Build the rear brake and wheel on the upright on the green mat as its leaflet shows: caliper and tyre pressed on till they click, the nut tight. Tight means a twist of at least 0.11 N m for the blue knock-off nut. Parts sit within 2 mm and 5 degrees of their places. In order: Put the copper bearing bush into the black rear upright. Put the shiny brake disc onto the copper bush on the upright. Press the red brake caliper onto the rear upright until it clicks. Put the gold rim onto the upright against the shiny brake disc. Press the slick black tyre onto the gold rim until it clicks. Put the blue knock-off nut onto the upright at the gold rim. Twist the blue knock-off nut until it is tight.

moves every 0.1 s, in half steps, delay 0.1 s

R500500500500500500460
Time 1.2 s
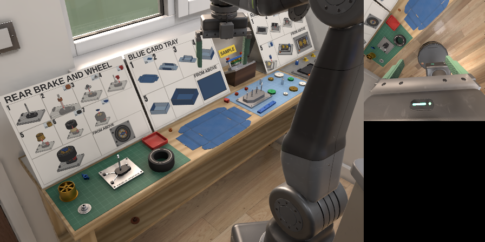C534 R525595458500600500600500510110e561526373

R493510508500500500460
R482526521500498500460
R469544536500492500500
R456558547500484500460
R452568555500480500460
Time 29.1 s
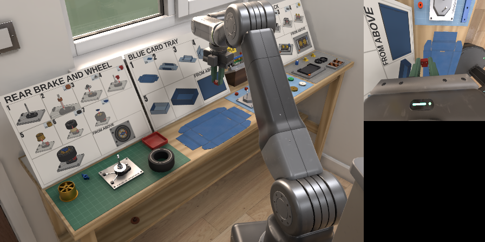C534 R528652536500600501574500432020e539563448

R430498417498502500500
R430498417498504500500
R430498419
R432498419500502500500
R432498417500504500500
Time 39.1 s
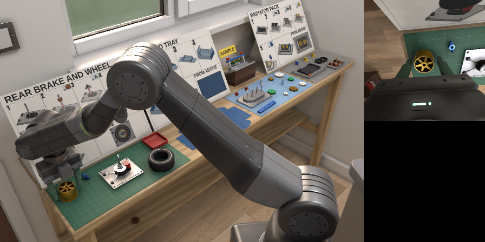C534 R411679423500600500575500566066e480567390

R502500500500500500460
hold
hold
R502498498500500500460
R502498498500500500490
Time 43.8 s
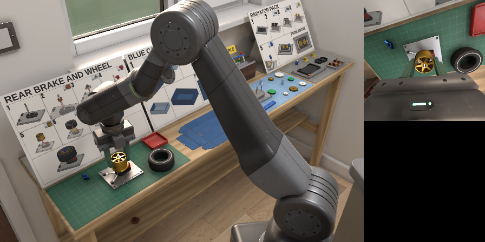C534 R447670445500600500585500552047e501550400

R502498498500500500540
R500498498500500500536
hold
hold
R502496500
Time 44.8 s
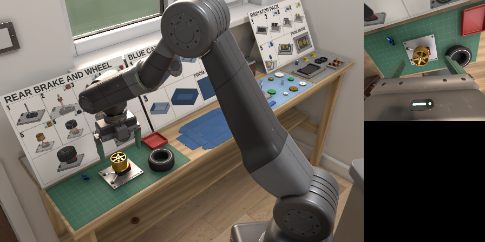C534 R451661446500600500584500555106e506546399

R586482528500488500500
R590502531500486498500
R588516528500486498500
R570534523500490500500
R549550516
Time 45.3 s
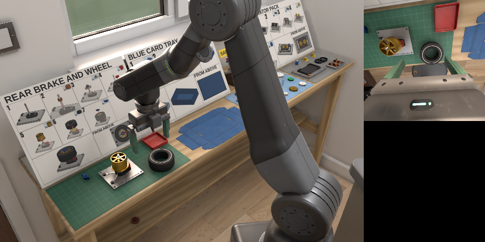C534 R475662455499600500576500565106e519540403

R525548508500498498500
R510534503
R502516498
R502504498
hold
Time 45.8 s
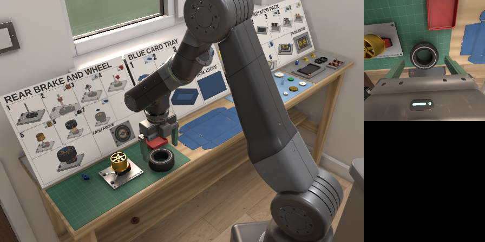C534 R479670456500600500575500566106e517543406

hold
R500520498
R500542498
R502542500
R502530500
R502516498
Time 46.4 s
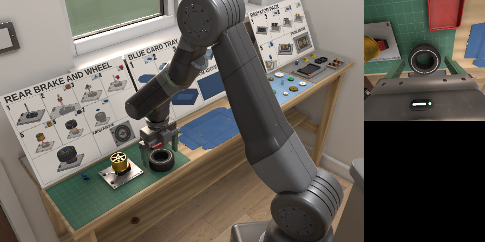C534 R478677456501600500575500566106e513546409

hold
hold
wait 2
R502498500500500502460
R502498500500500502460
R502498498500500500460
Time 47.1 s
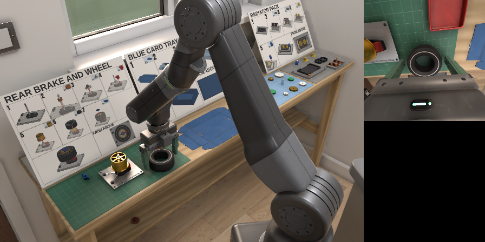C534 R478679456500600500575500566106e512547410

hold
R502498498502500500460
R502498500502500500460
R502498500500500500490
R500500500500500500490
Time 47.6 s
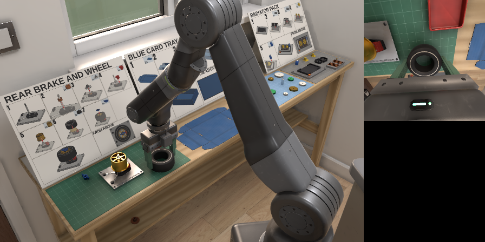C534 R479679456500600500575500566084e512547410

R500486498500500500490
R500460498
R494432496
R484410493
R465410485
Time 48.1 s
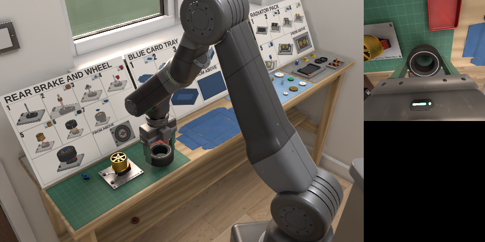C534 R478671456500600500575500566084e516543406

R439426478
R418452470
R406478465
R410502467
R424516472
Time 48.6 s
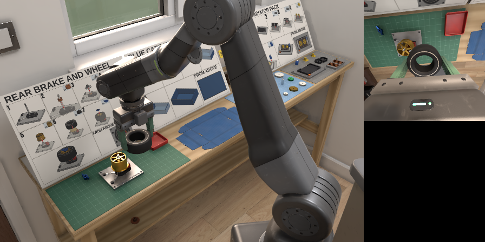C534 R457655448501600500575499566084e512543398

R447522480
R473524488
R492518495
hold
R502500500
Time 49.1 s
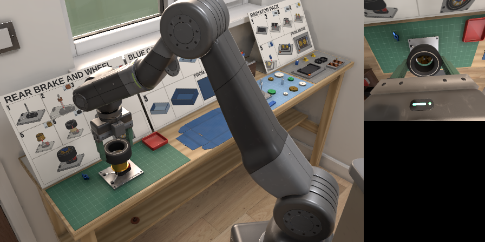C534 R447660445500600500575500566084e506547398

hold
hold
R502500498
R502504498
R502508498
R502508500
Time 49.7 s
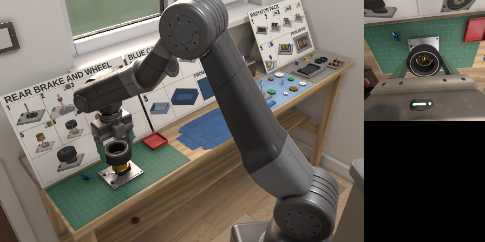C534 R447661445500600500575500566084e505547398

R500508500
R500508500
R502506498
hold
hold
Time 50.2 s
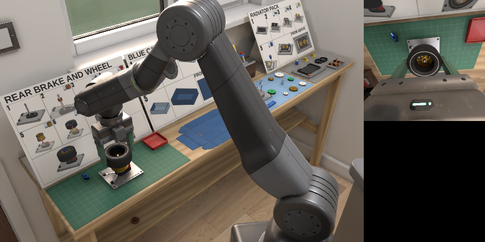C534 R447664445500600500575500566084e504548399

R502498500
hold
R502508500
R502522498
R502528498
R500524500
R502518500
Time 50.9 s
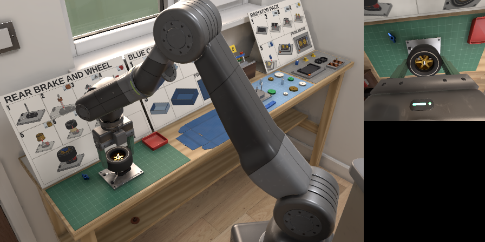C534 R447668445500600500575500566084e501550400

R502512498
R502508498
R502508500
hold
hold
R502506500500500500516
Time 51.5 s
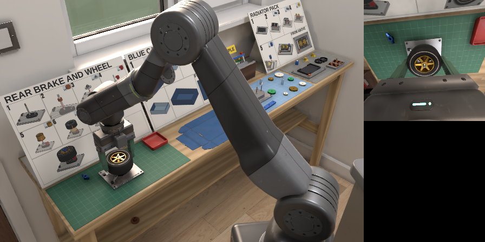C534 R447670445500600500575500566084e501551401

R502504500
R502502500
hold
R502500500
hold
R502496498
R502496498
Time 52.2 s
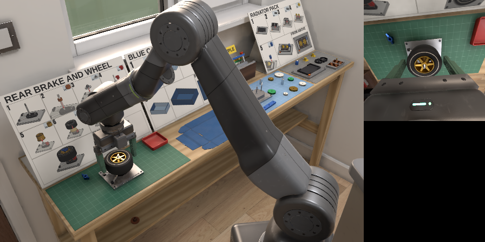C534 R447670445500600500575500566100e501551401

R502486498
R502476500
R500462500
R502456498
R502460498
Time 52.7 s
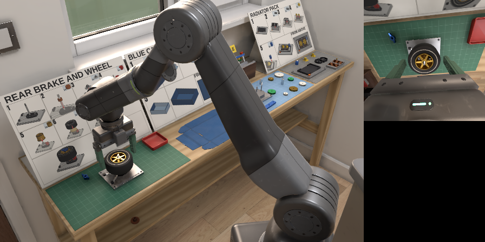C534 R447664445500600500575500566100e504548399

R502472500
R500484500
hold
hold
hold
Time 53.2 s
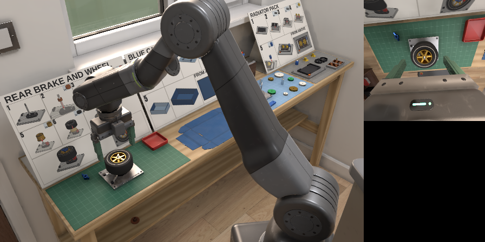C534 R447659445500600500575500566100e506546398

hold
R482500497500496500460
R458500493500490500460
R433500487500482500460
R419504486500476500500
R417518486500474502460
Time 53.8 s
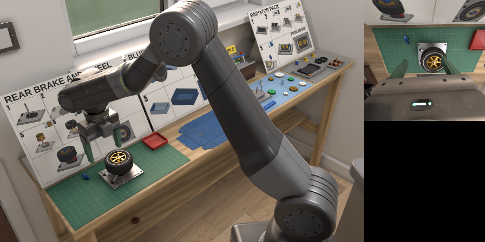C534 R435659443501600500568500573077e501550398

R423532486500474502464
R445548490500478502500
R466558494500486502500
R488550499
R498534500502498500500
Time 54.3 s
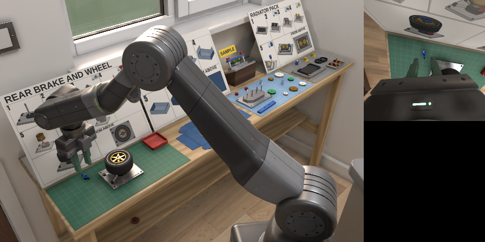C534 R419673441500600500553500585030e486564399

R502514500
R502504498
hold
hold
R502514498500502502500
R502528498500504502500
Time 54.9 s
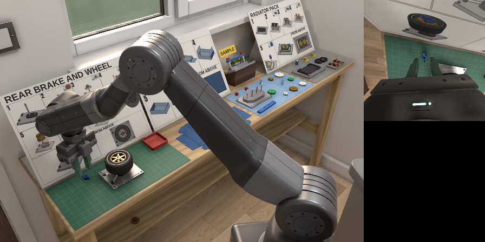C534 R419675441500600501553499585030e485565399

R502530500
R500520500
R502510500
hold
hold
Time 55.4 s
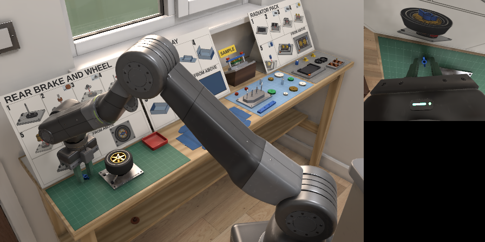C534 R419681441500600500554500584030e483568400

hold
R500498498500500500470
hold
hold
hold
hold
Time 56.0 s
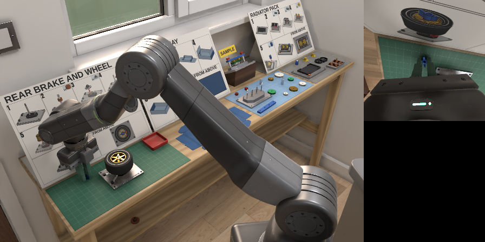C534 R419681441500600500554500584012e483568400

hold
R502488500
R502466500
R506440500
R514418501
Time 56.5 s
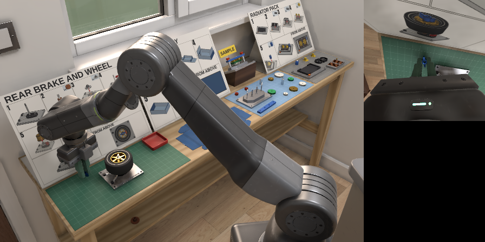C534 R419677441500600500554500584012e484566400

R530412502
R548420505
R568442509
R585470512
R585492512
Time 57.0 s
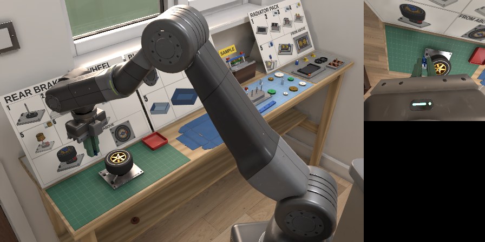C534 R432657442499600500554500584012e497553397

R573504511
R554510508
R530514504
R512514501
R506508498
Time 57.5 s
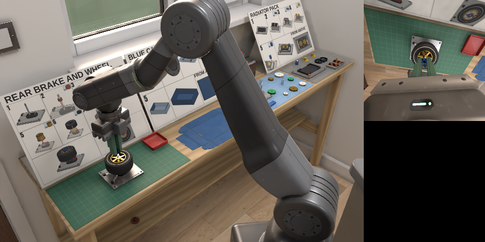C534 R446660445499600500554500584012e506546398

hold
hold
hold
R500500500
R500504500
R502506500
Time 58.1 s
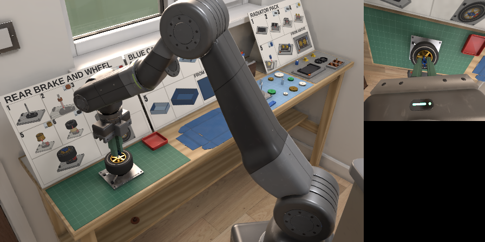C534 R447661445500600500554500584012e505547398

R502506498
R502506498
R502506500
R502504500
hold
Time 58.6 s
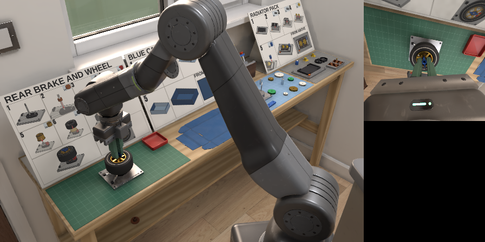C534 R447663445500600500554500584012e505547399

hold
R502500500498544500500
R502500500498588500500
R502500498500602500500
R502500498500602500500
R502500498500602500500
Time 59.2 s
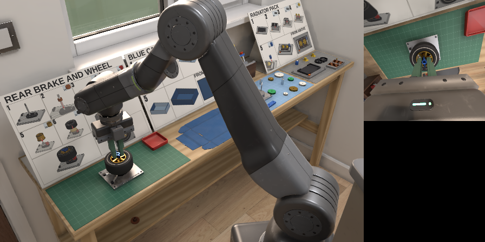C534 R447663445500600500593500536012e504547399

R502500498500602500500
R502500498500602500500
R502500498500596500500
R502500498500560500500
hold
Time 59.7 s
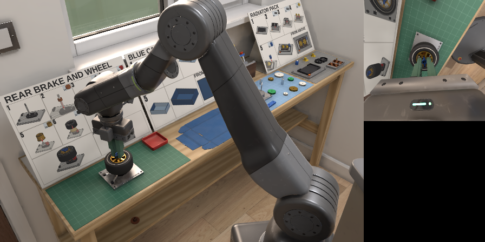C534 R447663445500600500588500453012e504547399

hold
hold
R500500500500500500528
hold
hold
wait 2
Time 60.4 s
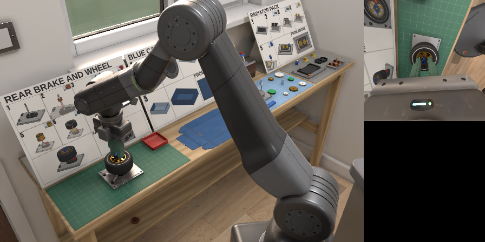C534 R447663445500600500584500445029e504548399

R502498498
R516498503
R537498511
R549496510500496500500
R544498495500490500500
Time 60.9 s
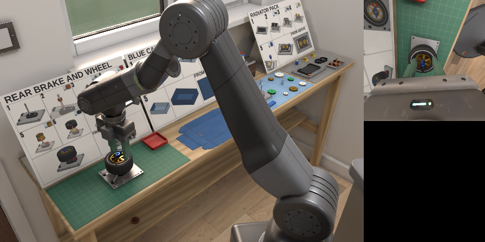C534 R450663446500600500584500445040e506547399

R531500486500486500500
R519498483500484500500
R504498476500484500500
R489498459500484500500
R481498459500482500500
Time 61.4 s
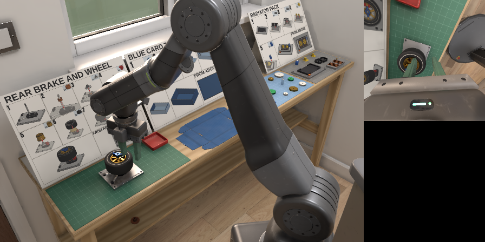C534 R457663442500600500591500458040e510543396

R484498475500482500500
R480500495500484500500
R473500508500484500500
R473500514500484500500
R483500517498484500500
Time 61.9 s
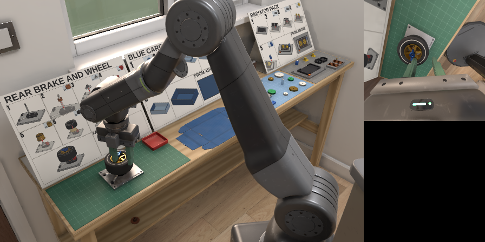C534 R450663438500600500596500473040e506545396

R496498530500484502500
R504498550500484502500
R512500551500484500500
R516500533500484500500
R521498514500484500500
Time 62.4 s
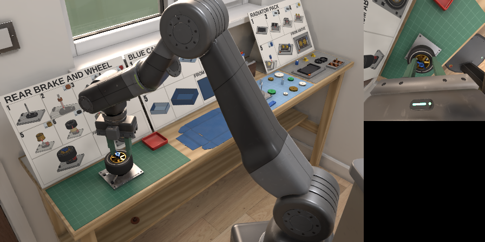C534 R450663448500600500599500487040e505547401

R532498504502484500500
R534498498502484500500
R525498494500484500500
R514498479500484500500
R509498459500484500500
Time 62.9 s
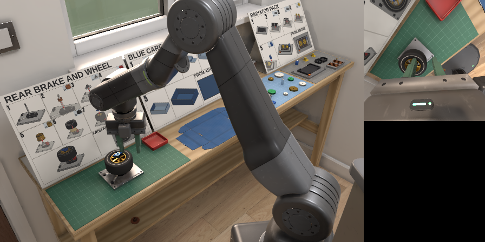C534 R456663449500600500600500502040e509545401

R503498452500484500500
R496500468500484500500
R485500487500484500500
R472498494500484500500
R468498498500484500500
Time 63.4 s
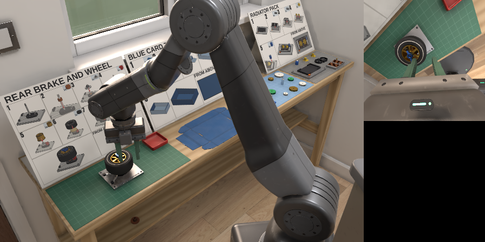C534 R456663441500600500598500518040e510544397

R476500504500484500500
R484500523500484500500
R483498545500484502500
R486498549500484502500
R497500536500484500500
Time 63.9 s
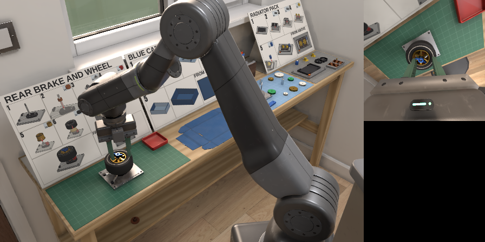C534 R448663448500600500594500534040e505548401

R513500521500484500500
R525498518500484500500
R529498514500484500500
R526498506500484500500
R523498488500484500500
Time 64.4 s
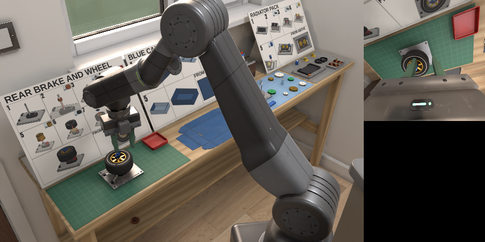C534 R452663453500600500587500549040e507548403

R527498466500484500500
R525498460500484500500
R512498471500484500500
R493498479500484500500
R478500478500484500500
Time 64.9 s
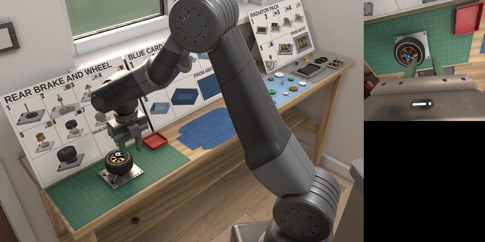C534 R457663446500600500579500561040e509544399

R473500482500484500500
R477498492500484500500
R475498510500484500500
R464500529500484500500
R465500536500484502500
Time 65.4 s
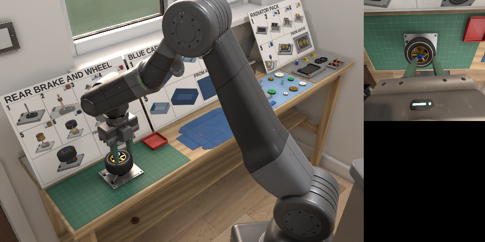C534 R450663445500600500570500572040e506546399

R480500529500484502500
R498498524500484500500
R514498529500484500500
R520498528500484500500
R519498515502484500500
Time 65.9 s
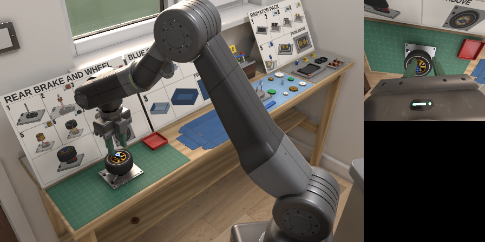C534 R446663453500600500557500582040e503550404

R524498498502484500500
R539498483500484500500
R542498475500484500500
R526498478500484500500
R504500476500484500500
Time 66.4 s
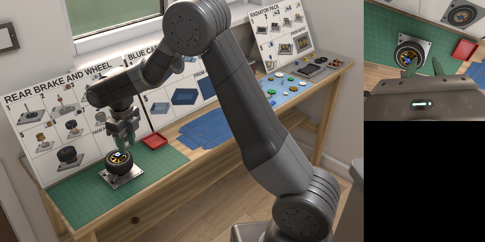C534 R455663452500600500543500590040e508546402

R490500471500484500500
R484500471500484500500
R483498481500484500500
R474498496500484500500
R453498507500484500500
